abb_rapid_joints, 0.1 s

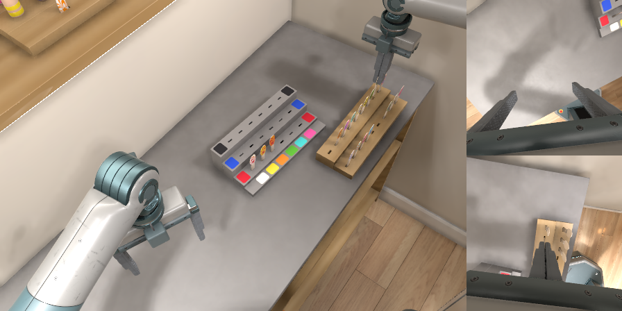R joints 57 43 -63 73 67 -86 -87, 678 -394 116, 0 0 -100, -93 -38 0, 1. L joints 46 56 -52 125 70 -102 59, 471 314 213, 0 0 -100, 0 -100 0, 128. Torso joints 846. Base. Camera 123 288 952, 53 -21 -82, -47 -88 -8
T_ROB_R: MoveAbsJ [57.2,43.0,-63.0,73.1,66.6,-86.3,-87.0], vmax, fine, tool0;
T_ROB_R: g_MoveTo 0.8;
T_ROB_L: MoveAbsJ [45.6,56.4,-51.9,125.3,70.4,-101.9,58.8], vmax, fine, tool0;
T_ROB_L: g_MoveTo 128.0;
Set_torso [845.7];
Set_base [0.0,0.0,0.0];

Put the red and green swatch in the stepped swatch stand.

T_ROB_R: MoveAbsJ [60.4,44.6,-61.8,76.9,68.6,-91.4,-85.3], vmax, fine, tool0;
T_ROB_R: g_MoveTo 0.0;
Set_base [0.0,0.1,0.0];
